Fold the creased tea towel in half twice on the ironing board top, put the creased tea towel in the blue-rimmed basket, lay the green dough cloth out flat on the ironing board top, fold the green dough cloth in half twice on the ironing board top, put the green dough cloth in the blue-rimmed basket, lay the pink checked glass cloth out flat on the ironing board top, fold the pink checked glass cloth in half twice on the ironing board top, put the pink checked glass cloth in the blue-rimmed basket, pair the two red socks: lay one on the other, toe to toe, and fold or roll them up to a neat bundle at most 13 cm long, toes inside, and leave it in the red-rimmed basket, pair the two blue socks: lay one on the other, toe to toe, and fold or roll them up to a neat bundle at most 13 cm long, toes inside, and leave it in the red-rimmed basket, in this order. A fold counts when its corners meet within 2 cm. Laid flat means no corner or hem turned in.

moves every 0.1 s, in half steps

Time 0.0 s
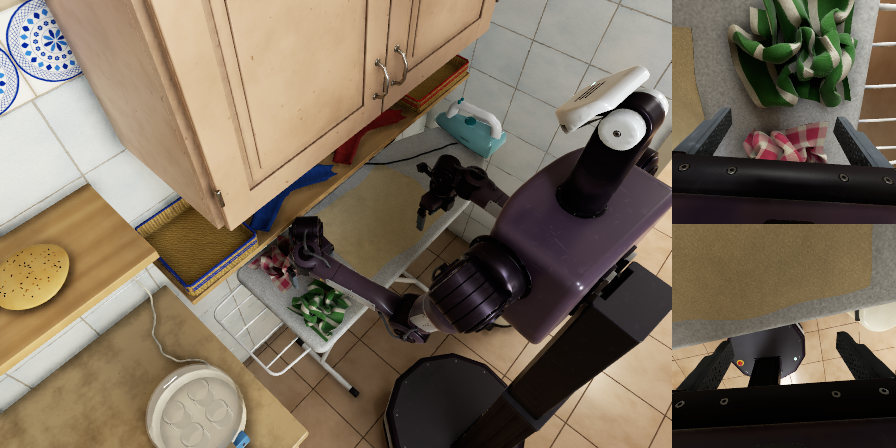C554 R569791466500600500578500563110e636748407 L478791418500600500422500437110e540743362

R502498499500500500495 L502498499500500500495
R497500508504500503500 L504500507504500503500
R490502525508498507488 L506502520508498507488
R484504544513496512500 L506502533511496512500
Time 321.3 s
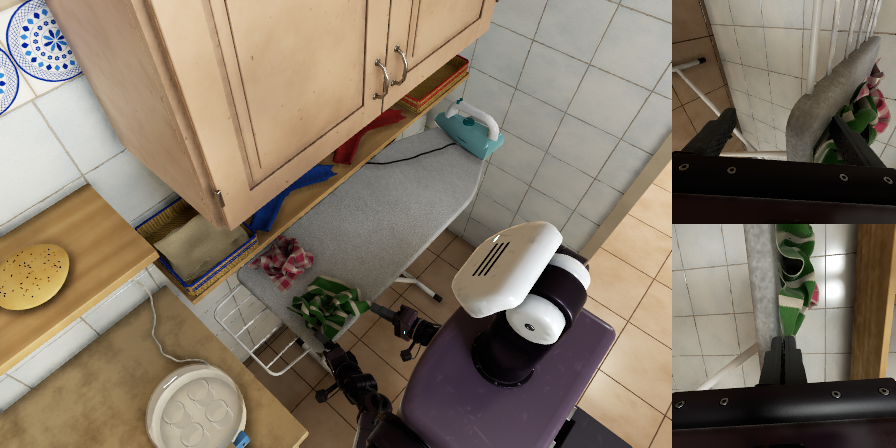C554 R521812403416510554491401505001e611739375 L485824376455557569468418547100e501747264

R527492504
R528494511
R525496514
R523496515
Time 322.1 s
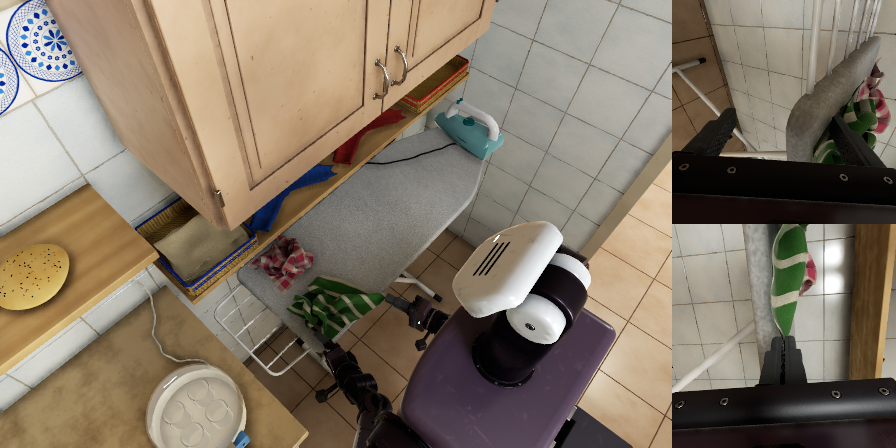C554 R532811410417511555491401506001e617736378 L485824376455557569468418547100e501747264

R523500520500502500500
R522500520
R522498520502502499500
R518498518
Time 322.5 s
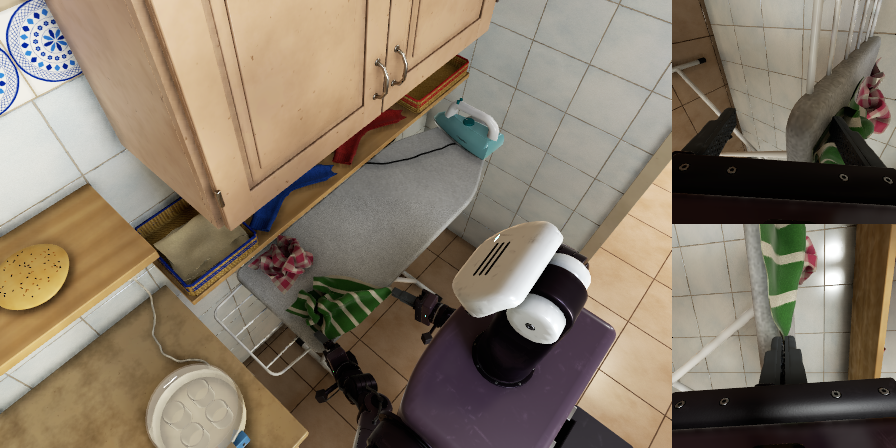C554 R537811415418511556491401506001e619734379 L485824376455557569468418547100e501747264

R514498513500502500500
hold
R502498499
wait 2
R506498499 L504502494
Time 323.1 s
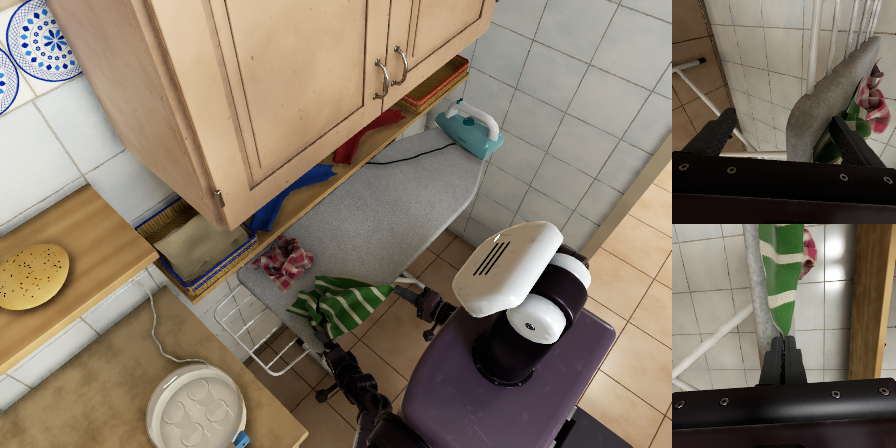C554 R538811417418511557491401506001e619734379 L485824376455557569468418547100e501747264

R511500499 L508502489
R512500501 L512502485
R512500501 L514502484
R513500503501500502500 L514502484
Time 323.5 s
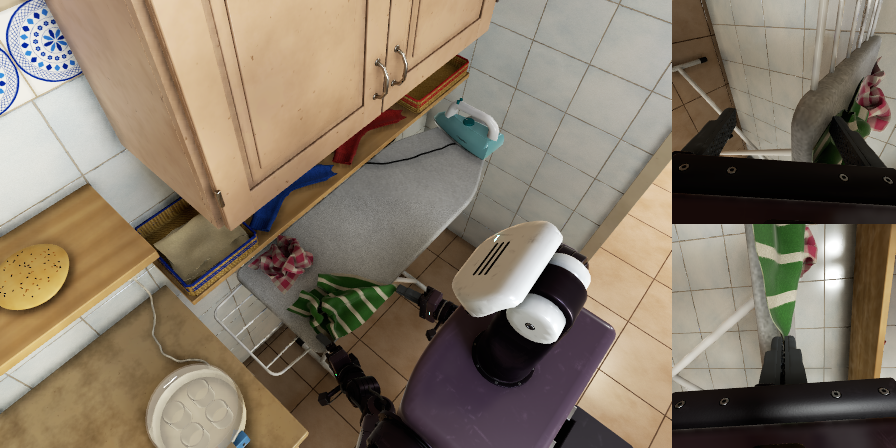C554 R540811417418511556491401506001e620734379 L487824374455557569468418547100e501747263

R512498501 L514502484
R510498502 L514502484
R511498503503500501500 L513502482
R510500502 L513502482
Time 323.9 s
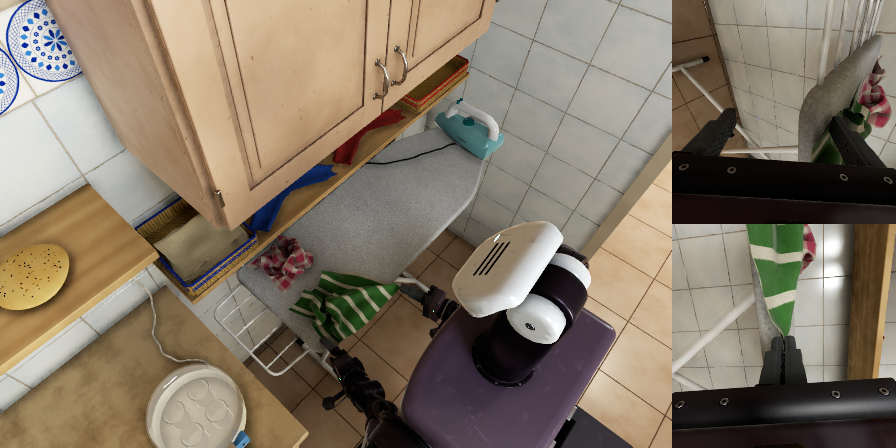C554 R543811418418510556492400505001e620734378 L490824371455557569468418547100e502747261

R509500500 L512502483
R507498501 L512502483
R505500502501500502500 L511502486
L506502490
